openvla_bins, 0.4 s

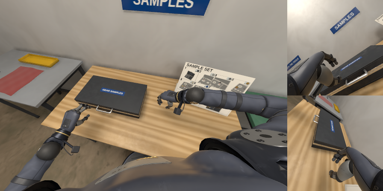R 127 60 606, -3 56 83, -76 -55 35, 31, tips 15 24 124, 24 69 125, 6 70 125, -10 41 66, -21 39 60. L -325 96 558, 18 -20 96, -16 96 23, 38, tips 15 -20 124, 24 -74 125, 6 -74 125, -10 -40 66, -21 -39 59. Base. Head -13 54. Camera 682, 0 -58 -81

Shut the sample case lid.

128 128 128 128 128 128 83 128 128 128 128 128 128 128 128 128 128 128 128 128 128 128 125 124 121 129 128 128 101 128 128 128 128 128 128 128 128 128 128 128 128 128 128 128 128 128 128 128 128
